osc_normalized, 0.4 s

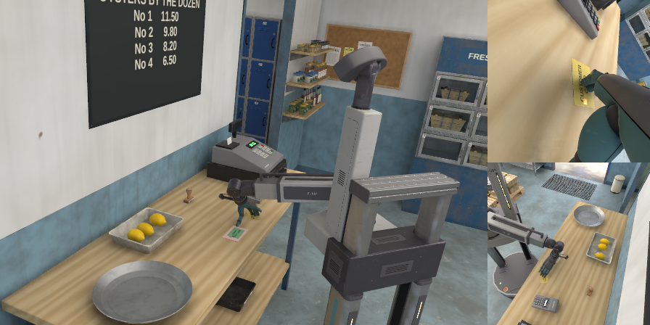R 423 352 899, -23 -6 -97, 61 -78 -10, 93, tips 14 -36 105, 21 130 99, 4 133 103, -12 132 100, -32 124 76. Camera -1243 1150 1895, 85 -39 -35, -38 -92 9

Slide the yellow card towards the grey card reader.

[0.025, -0.237, 0.001, -0.005, 0.009, -0.132, -1.00, 0.000, 0.000, 0.000, 0.000, 0.000, 0.000, 0.000, 0.000, 0.000, 0.000, 0.000, 0.000, 0.000, 0.000, 0.000]
